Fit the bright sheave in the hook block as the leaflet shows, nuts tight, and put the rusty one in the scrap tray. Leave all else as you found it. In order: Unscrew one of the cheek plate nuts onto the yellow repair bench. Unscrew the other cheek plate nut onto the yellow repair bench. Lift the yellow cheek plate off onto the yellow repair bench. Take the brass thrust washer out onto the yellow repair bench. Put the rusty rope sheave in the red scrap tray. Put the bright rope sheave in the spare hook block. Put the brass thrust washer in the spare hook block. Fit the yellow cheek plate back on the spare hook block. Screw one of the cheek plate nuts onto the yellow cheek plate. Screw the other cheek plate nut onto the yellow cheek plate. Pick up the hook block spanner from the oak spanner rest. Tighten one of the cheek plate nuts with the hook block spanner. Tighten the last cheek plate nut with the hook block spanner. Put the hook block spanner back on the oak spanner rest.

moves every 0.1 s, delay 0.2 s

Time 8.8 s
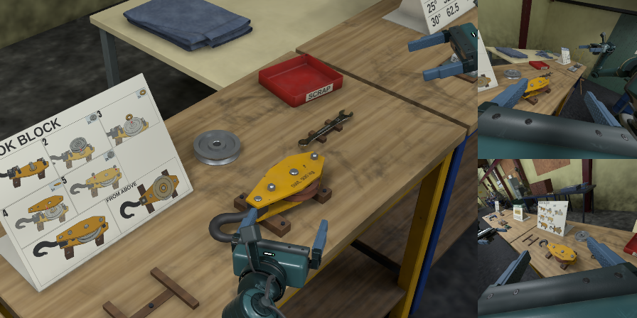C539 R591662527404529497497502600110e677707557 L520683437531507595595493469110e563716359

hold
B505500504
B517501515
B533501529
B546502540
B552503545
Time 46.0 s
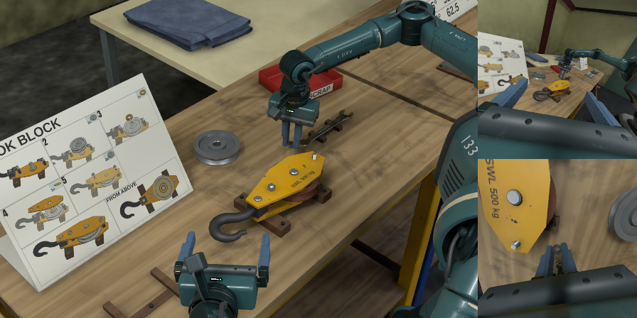C539 R530734548500600500416500554016e599666575 L495683426512507599599493488110e552716358

R489517512500547501500
R491517510500540501500
R493517507500531501500
R496516504500518501500
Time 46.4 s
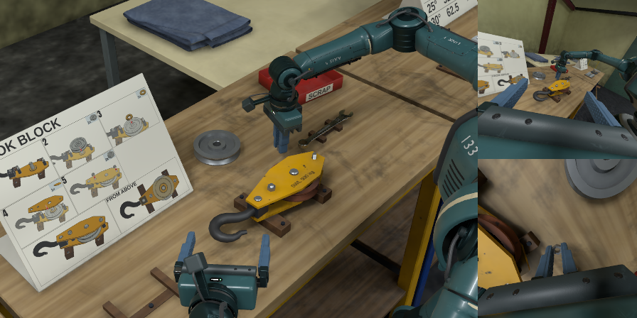C539 R524742553500600500478500598016e595669573 L495683426512507599599493488110e552716358

R499514502500507500500
R500510501501502500500
R500506500
R500503500500500500500
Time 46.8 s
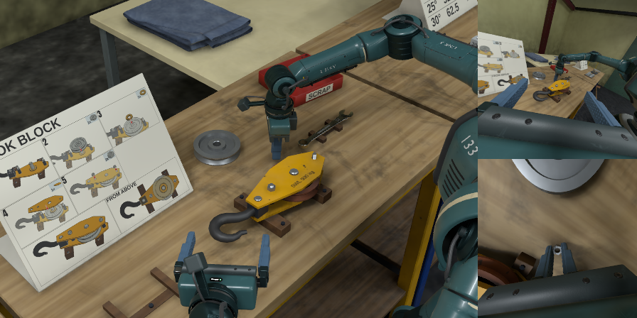C539 R523748554500600500496500600016e594673572 L495683426512507599599493488110e552716358

hold
hold
R500503500
R500504500
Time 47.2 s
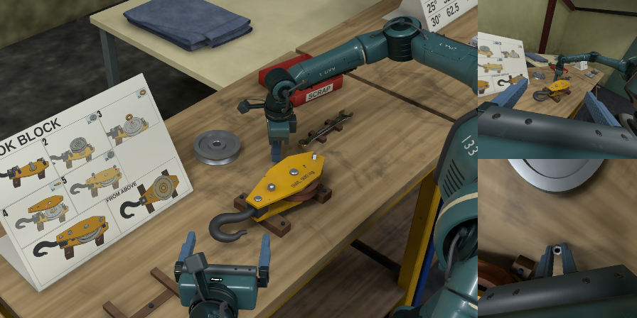C539 R523749554500600500496500600016e594673572 L495683426512507599599493488110e552716358

hold
hold
R500503500500500500510
R500501500500500500516
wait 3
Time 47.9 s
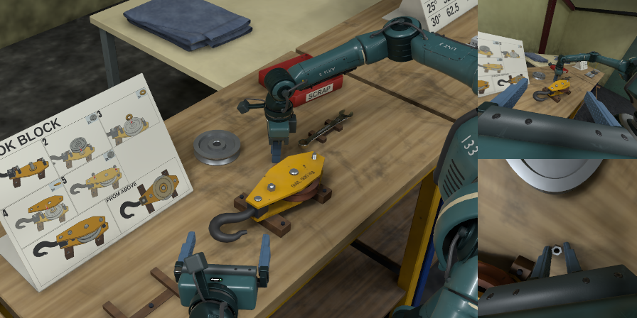C539 R523749554500600500496500600032e594673572 L495683426512507599599493488110e552716358

R500499500
R500496500
R500491500
R500483500
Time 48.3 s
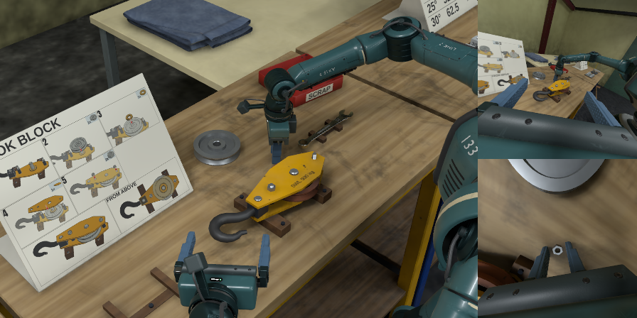C539 R523748554500600500496500600032e594673572 L495683426512507599599493488110e552716358

R500476498500501500500
R499473492500508500500
R498475485499516500504
R497478474499528500500
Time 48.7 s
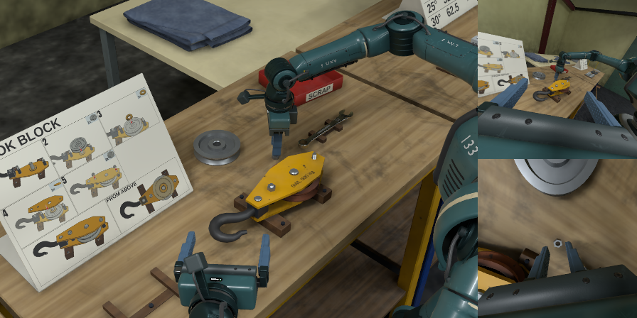C539 R523739553500600501501499600032e595668572 L495683426512507599599493488110e552716358

R496479464499539501500e488486491
R495481457499545501500
R495482455499548500500
R496482454499550500500
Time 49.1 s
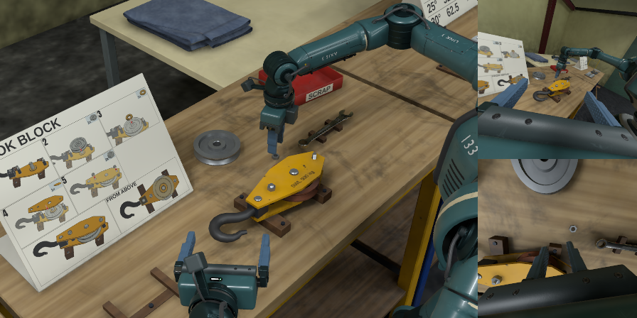C539 R522729536500600500560500580036e591663569 L495683426512507599599493488110e552716358

R496482454499550500500
R495485454499550501500
R495489456499549500500e482487477
R497498465499540500500e484494480
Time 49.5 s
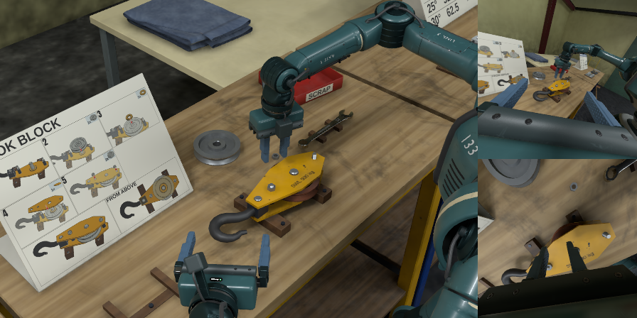C539 R520722518499600500597500526036e582658561 L495683426512507599599493488110e552716358

R497506475500529500500e490499486
R498507485499517500500e493502491
R499503493500508500500
R500501498500503500500
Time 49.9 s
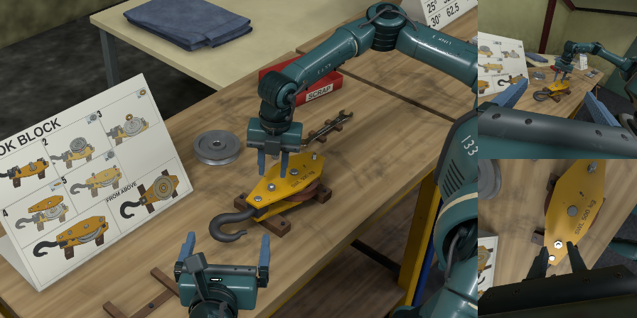C539 R519723506500600500598500480036e577657554 L495683426512507599599493488110e552716358

hold
hold
R500509499500502500496
R500516498500504500500
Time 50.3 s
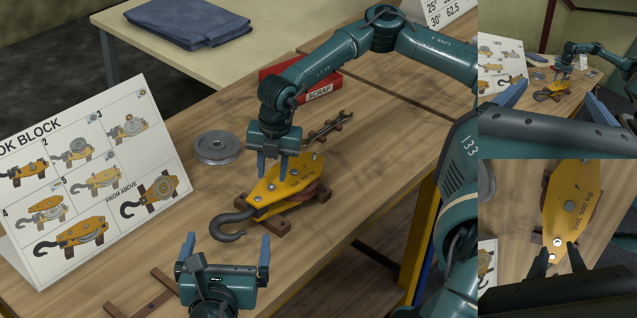C539 R519723506500600500597500478036e577657553 L495683426512507599599493488110e552716358

R500517498500503500500
R500514499
R500510500500501501500
R500506500
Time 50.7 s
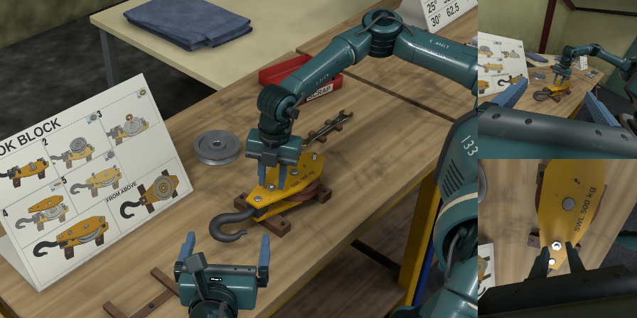C539 R519730505500600500596500474032e576660553 L495683426512507599599493488110e552716358

R500503501
hold
R500500500
R500500500500500500468
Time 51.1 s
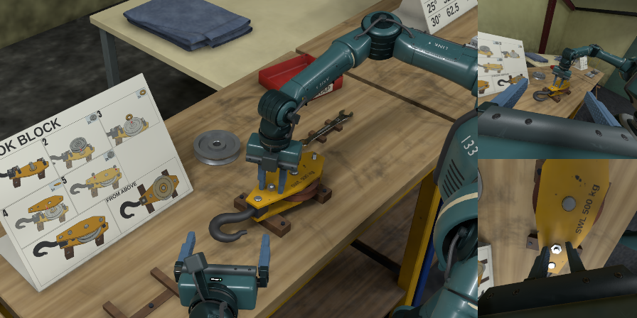C539 R519731505499600500596501473032e576661553 L495683426512507599599493488110e552716358

hold
hold
hold
hold
hold
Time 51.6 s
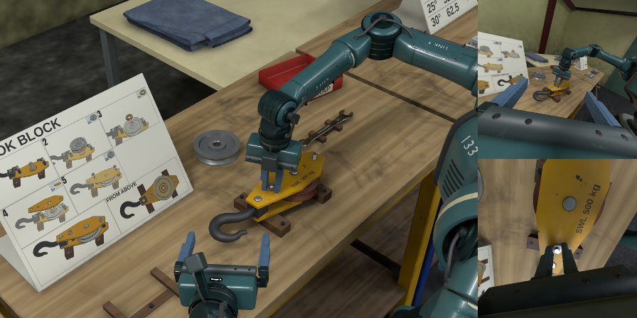C539 R519731505499600500596501473016e576661553 L495683426512507599599493488110e552716358

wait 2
R501500500500477500500
R501500500501454499500
R501500500501445499500
R500500500501445500500
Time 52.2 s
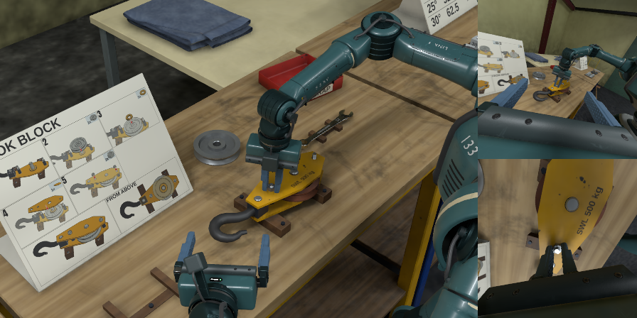C539 R519731505500600500600500497016e576662553 L495683426512507599599493488110e552716358

R500500500501446500500
R499500499501446500500
R499500499501445500500
R499500499501445500500
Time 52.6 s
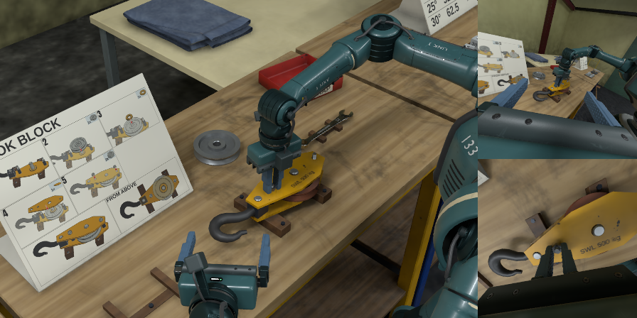C539 R519731505500600500569500572016e576663554 L495683426512507599599493488110e552716358

R499500499501445500500
R498500498501445500500
R498500498501445500500
R498500497501445500500e499498498
